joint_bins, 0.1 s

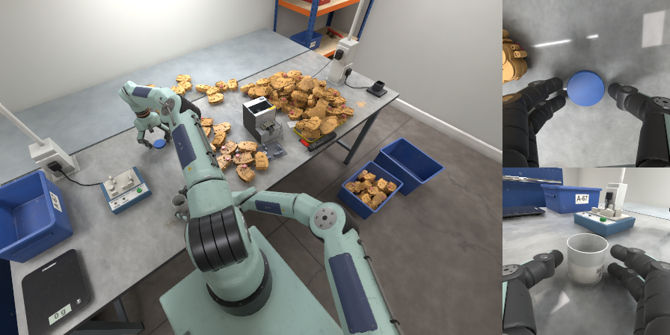R joints -44 109 36 64 38 44 -59, 49 550 32, -74 64 -21, 66 75 0, 69, tips 0 -46 176, 15 45 178, -15 45 178. L joints 66 64 -64 44 -94 -88 95, 119 950 25, 2 0 -100, -100 9 -2, 66, tips 0 44 176, 15 -44 178, -15 -44 178. Torso joints 499. Camera 16 58 827, 37 46 -80, 78 -62 0

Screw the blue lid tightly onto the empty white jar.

128 129 128 127 128 128 128 87 128 127 128 128 128 128 128 128 128 129 129 128 126 128 128 129 105 128 128 128 128 128 128 128 128 128 128
